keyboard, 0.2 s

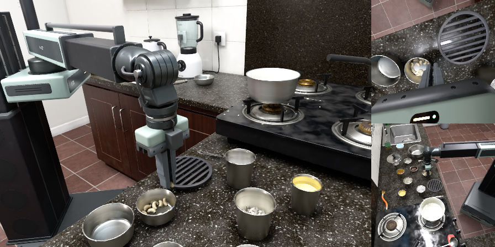R -59 365 496, 1 100 0, 70 -1 72, 7. Camera 429, -2 41 91, 100 5 0

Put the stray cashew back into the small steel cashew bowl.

> a12 s21 z2
